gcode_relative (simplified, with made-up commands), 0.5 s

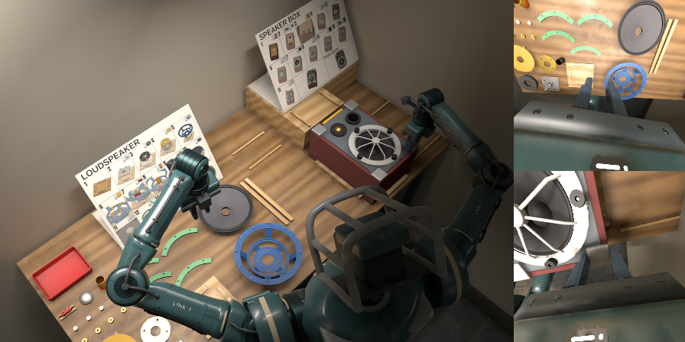R 519 -475 158, 1 0 -100, 40 -92 0, 39. L 409 271 311, 1 0 -100, 25 -97 0, 26. Base. Camera -285 357 1430, 55 -20 -81, -34 -94 0

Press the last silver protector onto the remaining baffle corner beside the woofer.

T1 G91 G1 X0.0 Y0.2 Z-17.1 A0.0 B0.0 C0.0 S0.0
